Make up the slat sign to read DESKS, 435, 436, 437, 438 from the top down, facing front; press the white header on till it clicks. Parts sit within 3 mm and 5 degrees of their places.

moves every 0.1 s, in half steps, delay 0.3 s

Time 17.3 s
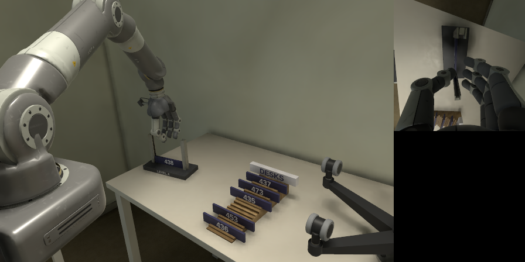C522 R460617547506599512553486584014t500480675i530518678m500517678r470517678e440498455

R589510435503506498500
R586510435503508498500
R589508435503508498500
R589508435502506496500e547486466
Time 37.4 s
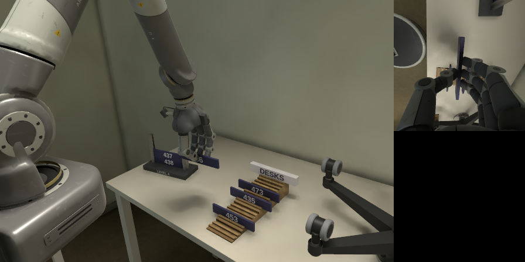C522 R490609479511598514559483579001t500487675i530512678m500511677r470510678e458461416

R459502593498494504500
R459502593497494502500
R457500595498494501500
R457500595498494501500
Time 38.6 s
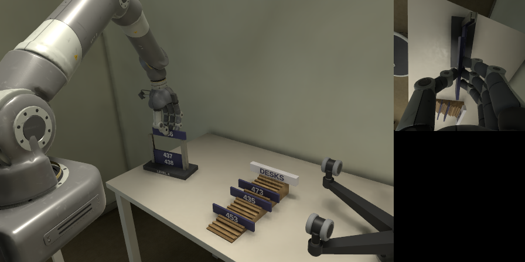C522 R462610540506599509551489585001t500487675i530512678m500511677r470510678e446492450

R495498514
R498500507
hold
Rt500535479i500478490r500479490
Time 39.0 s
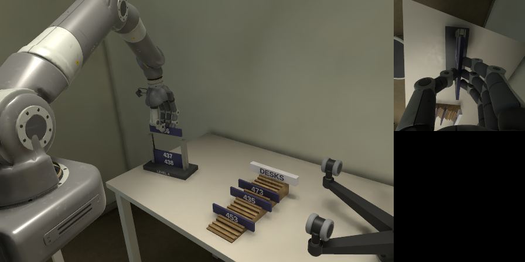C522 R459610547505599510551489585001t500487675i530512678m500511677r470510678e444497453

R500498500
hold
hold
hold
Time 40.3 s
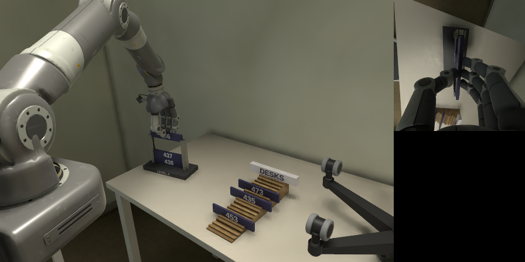C522 R459617547506599511551487585001t500487675i530511678m500511677r470510678e444500454

R499538498
R499524498
R500512500
hold
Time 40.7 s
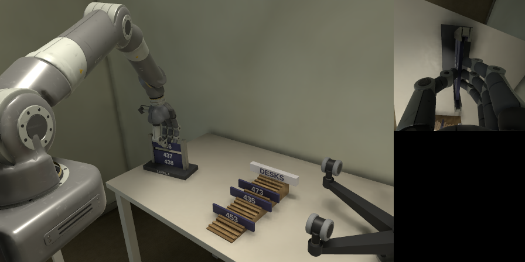C522 R459630547506599511551487585001t500487675i530511678m500511677r470510678e445508457

hold
Rt500527485i500483492m500485493r500484492
Rt500510496i500494498m500495498r500494498
Rt500499500i500501500m500501500r500501500
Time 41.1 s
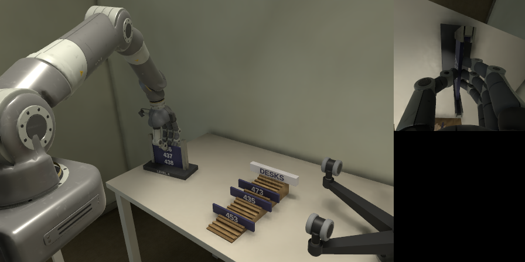C522 R459631548506599511551487585002t500486675i530512678m500511677r470511678e445509458

Rt500498500i500502500m500502500r500502500
Rt500497500i500503500m500503500r500503500
Rt500497500i500503500m500503500r500503500
hold
R500500500t500499500i500502500m500502500r500504500
Rt500499500m500502500
Ri500501500
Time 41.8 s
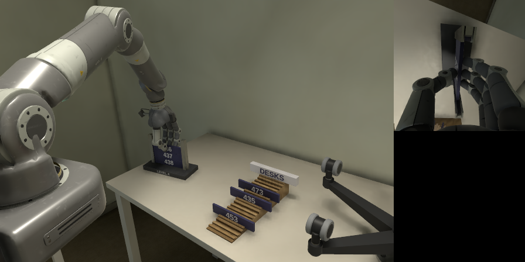C522 R459631547506599511551487585008t500483675i530515678m500514678r470514678e445509458

Rt500499500i500501500
hold
hold
R500488500t500499500m500501500
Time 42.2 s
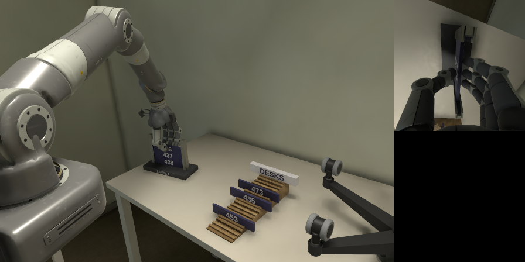C522 R459631547506599511551487585012t500481675i530517678m500517678r470518678e445509458

R502474499
R502456499
R502442499
R510432490
R521430476
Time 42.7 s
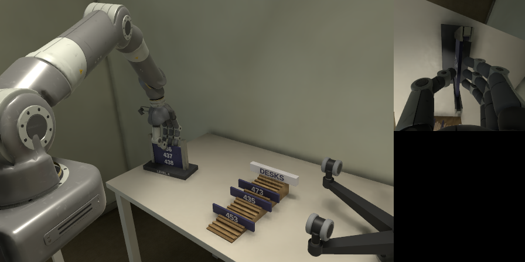C522 R459626547506599511551487585014t500480675i530517678m500518678r470518678e445505456

R543452451
R563484431e545450457
R571506422500502500500
R572512420502506499500
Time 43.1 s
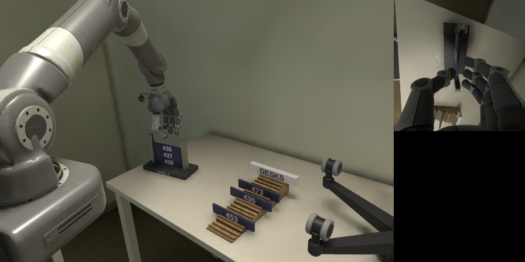C522 R464613542507599512551486585014t500480675i530517678m500518678r470518678e447493450

R568512421503508498500
R568512421503508498500
R571512422503508498500
R572514420502508496500
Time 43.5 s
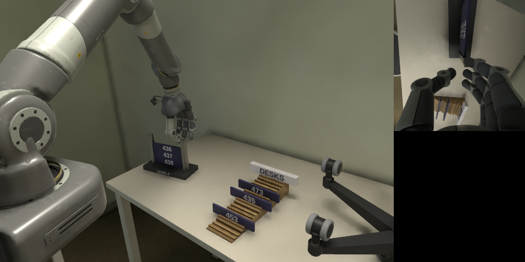C522 R478614527508599513553485583014t500480675i530517678m500518678r470518678e454486443

R571514422502508496500
R569512423503508498500
R569512423503508498500
R571512422503510498500
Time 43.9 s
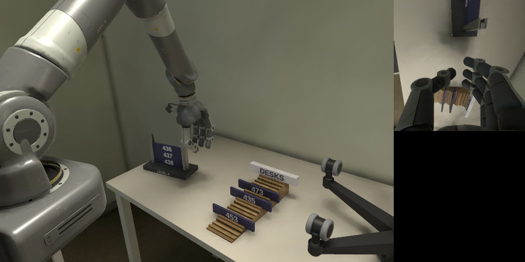C522 R496618508511598515558481579014t500480675i530517678m500518678r470518678e463479433

R570514420503510498500
R568514421503508498500
R568514421502508496500
R568514424502508496500
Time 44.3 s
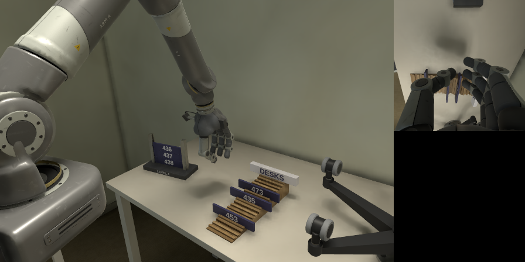C522 R509620493514598517563478575014t500480675i530517678m500518678r470518678e468477427

R559522433503506498500
R550532443
R534540463
R518540481
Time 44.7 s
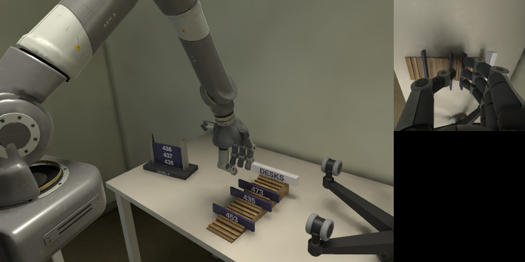C522 R526624474518597518567475570014t500480675i530517678m500518678r470518678e479477417

R507534492
R503524498
R500514497
R500506500
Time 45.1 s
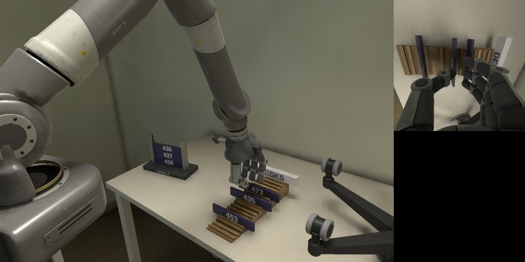C522 R531632469517597519567475570014t500480675i530517678m500518678r470518678e484481415

hold
hold
hold
hold
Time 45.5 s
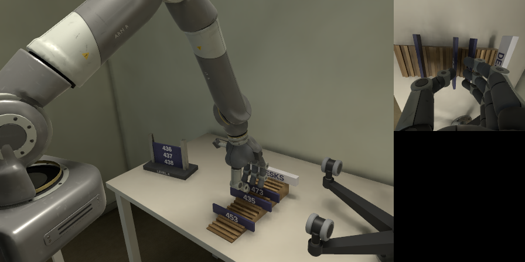C522 R531635469518597519567475570014t500480675i530517678m500518678r470518678e485483416

hold
R500510497502502499500
R501522494
R501530494
R502530499
R500526500
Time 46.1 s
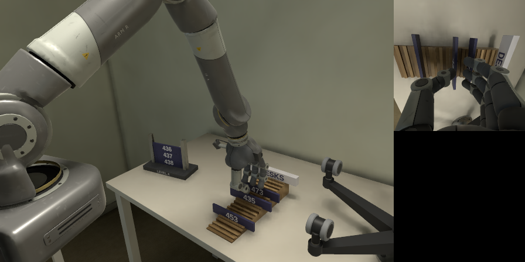C522 R531636468518596519567474569014t500480675i530517678m500518678r470518678e485484417

R497522500
R497518500
R498516497
hold
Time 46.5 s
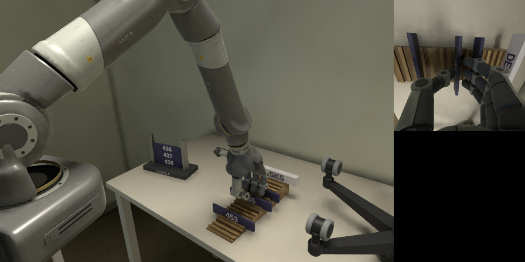C522 R531643468518596519567474569014t500480675i530517678m500518678r470518678e487489420

hold
hold
Rt500504500i500495500m500496500r500495500
hold
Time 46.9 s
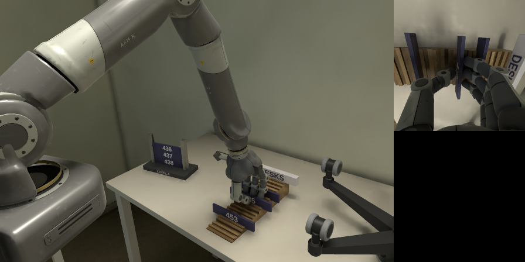C522 R531645467518596519567474569014t500480675i530517678m500518678r470518678e487491420

Ri500495500m500496500r500495500
Rt500504500i500495500m500496500r500495500
Rt500499500i500495500m500496500r500495500
Ri500500499m500496501r500499500
Rt500499500i500501499m500495500
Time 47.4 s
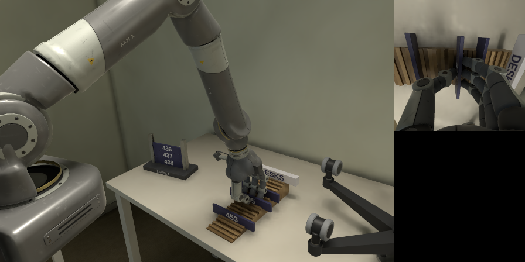C522 R531645467518596519567474569008t500483675i530513678m500515678r470513678e487490420

Rm500495500
Rt500515494i500491497m500493496r500491496
Rt500529486i500483494m500486493r500483493
Rt500538477i500478490m500480489r500478490
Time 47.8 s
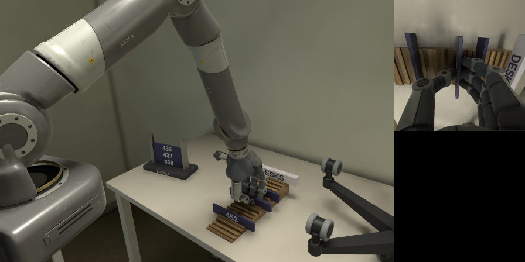C522 R531645467518596519567474569005t500482676i530512678m500511679r470511678e487490420

hold
Ri500479490
Rm500480490
hold
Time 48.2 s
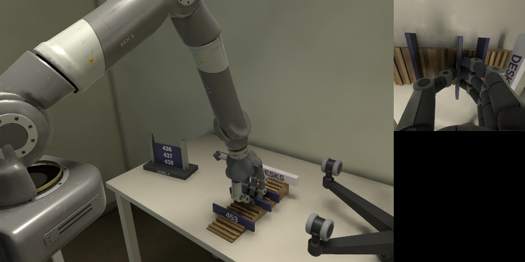C522 R531645467518596519567474569001t500485675i530510677m500509678r470509678e487490420

hold
R500492500
R500480500
R500464500
R499450498
R498430501498498501500
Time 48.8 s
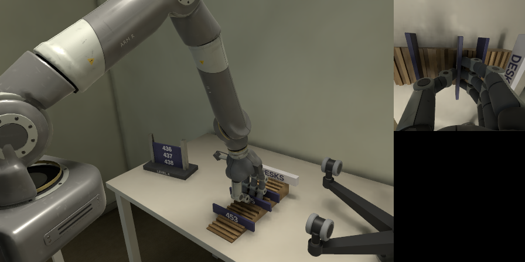C522 R531644467518596519567474569001t500485675i530510677m500509678r470509678e487490420

R495416507497496502500
R485406520497496502500e473444465
R473404534495494504500
R458418550495492504500
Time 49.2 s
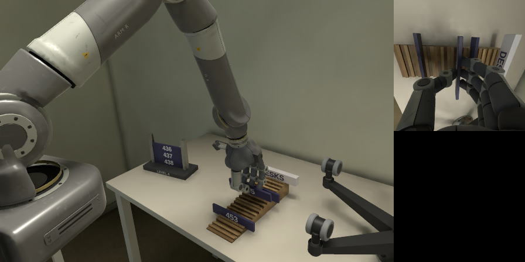C522 R531633468518597519567474570001t500485675i530510677m500509678r470509678e484482416

R443440567495492504500
R432464579495492504500
R429484581495494504500
R427496582495494504500
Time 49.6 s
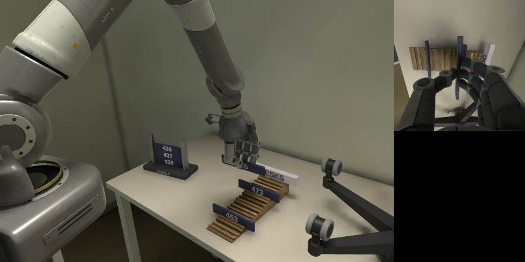C522 R525614474515597517564477573001t500485675i530510677m500509678r470509678e477471411

R429500584495492504500
R427502585497492502500
R427502582497492502500
R427500582497492502500
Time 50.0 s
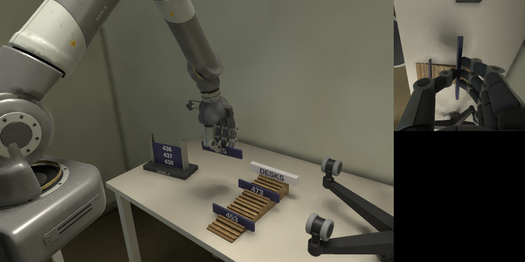C522 R509609491512598514561481577001t500485675i530510677m500509678r470509678e469471420

R427502582498494504500
R427502582498494504500
R427502582497492502500
R427502582498494501500
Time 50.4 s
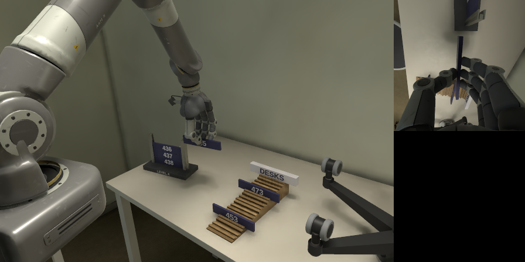C522 R493609510509599512556485581001t500485675i530510677m500509678r470509678e462476431

R427502582
R434500575e471542541
R442500566
R455500553
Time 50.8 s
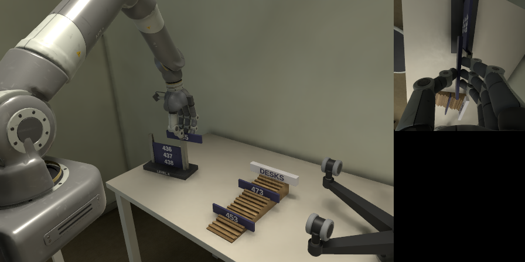C522 R477610528507599510553488584001t500485675i530510677m500509678r470509678e455485442

R464500541501498502500
R474500528
R482500519
R491500512t500535479i500478489
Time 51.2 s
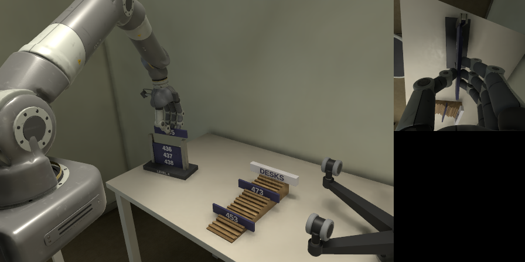C522 R464610542507599510553488584001t500485675i530510677m500509678r470509678e448493450

R495500507
hold
hold
hold
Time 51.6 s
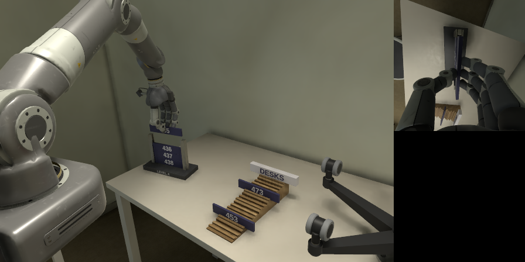C522 R460610548506599510552488584001t500485675i530510677m500509678r470509678e446497453

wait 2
R500508500500502500500
R501518502
R501524502
R501522502
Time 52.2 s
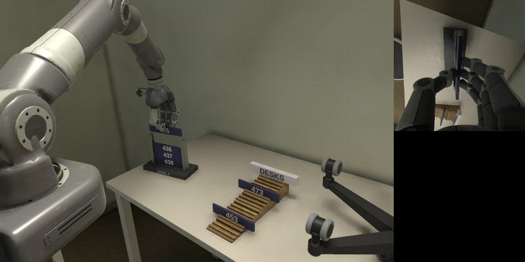C522 R459610548506599510552488584001t500485675i530509677m500509678r470509678e446498453

R502526499500500500500
R500532497
R500534500
R500530500
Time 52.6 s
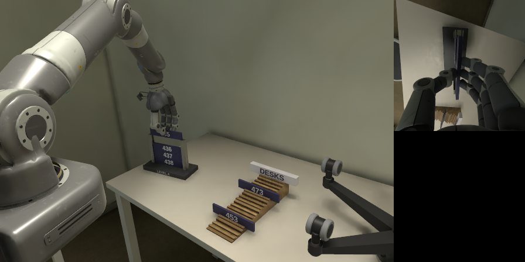C522 R460615548506599510553489584001t500485675i530509677m500509678r470509678e446500454

R500520500
R500510500
hold
hold
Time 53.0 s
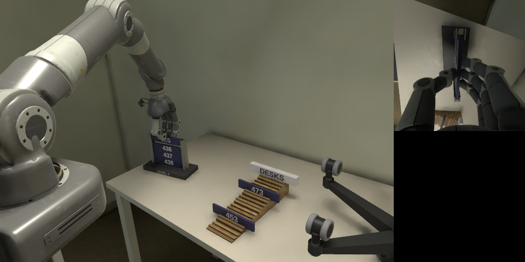C522 R460622548506599510553489584001t500485675i530509677m500509678r470509678e446504456

hold
R502502499t500520490i500487495m500488495r500488495
Rt500502500i500499500m500499500r500499500
Rt500499500i500501500m500501500r500501500
Rt500498500i500503500m500503500r500503500
Rt500497499i500503499m500503499r500503499
hold
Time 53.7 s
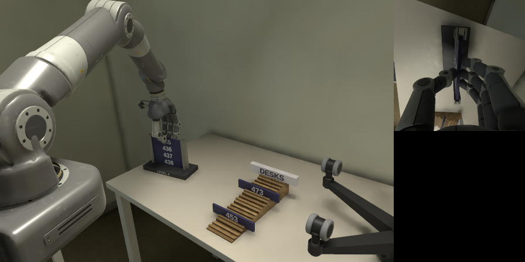C522 R460623548506599510553488584002t500484675i530510677m500510678r470510678e446505456

Ri500502500m500502500r500502500
Rt500499500i500503500m500504500r500504500
Rt500500501i500504501r500504501
Rm500504501
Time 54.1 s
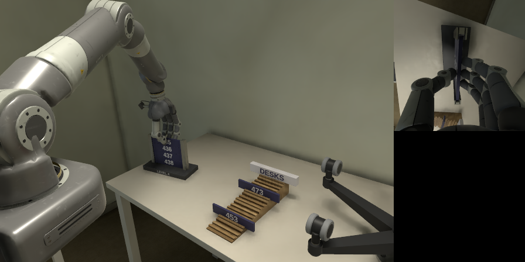C522 R460623548506599510553489584009t500481675i530513677m500513677r470513677e446505456

Rt500500501
Rm500501500r500501500
Rr500501500
R500494500t500493500i500508500m500508500r500508500
R500484500t500492500i500509500r500508500
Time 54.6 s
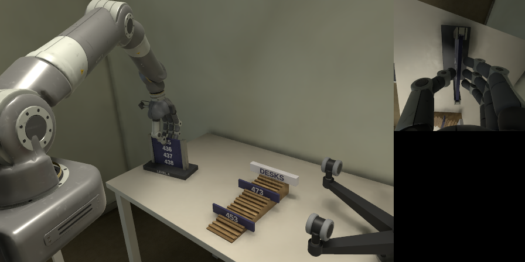C522 R460623548506599510553489584014t500480676i530517678m500518678r470517678e446505456

R503470498r500507500
R508454494
R523452487
R547460473
R568476460
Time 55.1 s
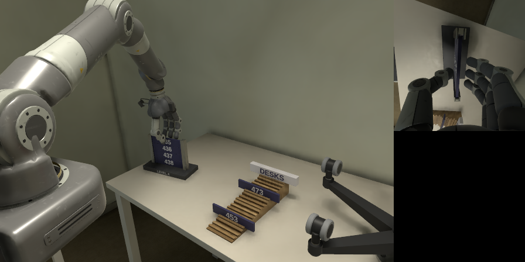C522 R460619547506599510553488584028t500473676i530525678m500525678r470525678e446501454

R583492453
R587502449
R587506449497504500500
R589504451498508501500
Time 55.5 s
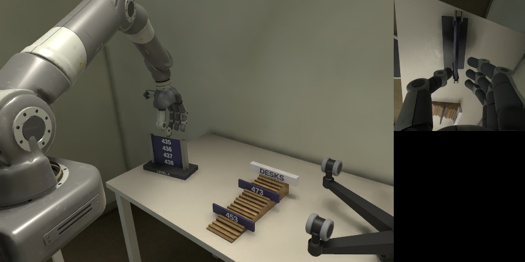C522 R472611541506599510553488584030t500472676i530526678m500525678r470525678e453494448

R587504449498508501500
R589504448500508500500
R589506448500508500500e549502472
R587506449497508500500
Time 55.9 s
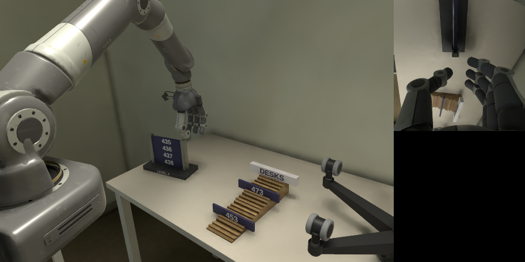C522 R491612530506599509556489582030t500472676i530526678m500525678r470525678e463492442

R589506451497508500500
R586506451500506500500
R589504448500506500500
R590502450500508500500
